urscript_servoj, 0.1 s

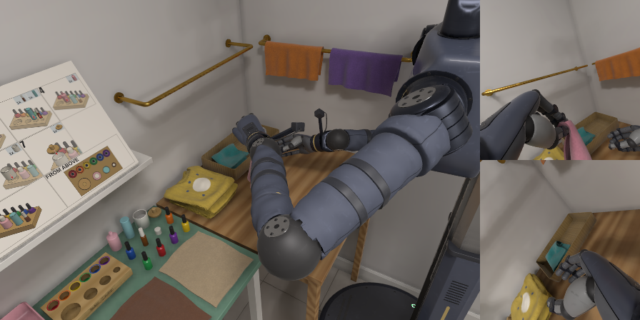R joints -9 14 -30 114 -40 -48 147, 505 -109 183, 79 55 -28, 47 -83 -30, 40, tips 15 19 124, 21 74 125, 4 75 125, -13 75 122, -27 77 109. L joints 57 62 -78 124 5 -13 88, 491 67 350, 25 -66 -71, -72 36 -59, 0, tips 16 -39 124, 23 -52 126, 6 -49 125, -13 -47 122, -27 -48 109. Torso joints 850. Base. Camera 95 819 858, 43 -70 -58, -88 -47 -8
servoj([-0.1598, 0.2462, -0.5225, 1.9861, -0.6901, -0.8454, 2.5649]) # right
rq_move(147) # right
set_thumb([0.015, 0.019, 0.124]) # right
set_index([0.021, 0.074, 0.125]) # right
set_middle([0.004, 0.075, 0.125]) # right
set_ring([-0.013, 0.075, 0.122]) # right
set_little([-0.027, 0.077, 0.109]) # right
servoj([0.9952, 1.0814, -1.3666, 2.1716, 0.0879, -0.2344, 1.5291]) # left
rq_move(255) # left
set_thumb([0.016, -0.039, 0.124]) # left
set_index([0.023, -0.052, 0.126]) # left
set_middle([0.006, -0.049, 0.125]) # left
set_ring([-0.013, -0.047, 0.122]) # left
set_little([-0.027, -0.048, 0.109]) # left
set_torso([0.850])
set_base([0.000, 0.000, 0.0000])

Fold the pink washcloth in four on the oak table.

servoj([-0.1685, 0.2452, -0.5212, 1.9850, -0.6981, -0.8386, 2.5710]) # right
rq_move(146) # right
set_index([0.021, 0.075, 0.125]) # right
set_ring([-0.012, 0.075, 0.122]) # right
servoj([1.1185, 1.0858, -1.4823, 2.1242, 0.1347, -0.1296, 1.4616]) # left
set_thumb([0.021, -0.079, 0.100]) # left
set_index([0.017, -0.025, 0.112]) # left
set_middle([0.005, -0.037, 0.118]) # left
set_little([-0.028, -0.049, 0.109]) # left
set_base([0.000, 0.000, 0.0003])
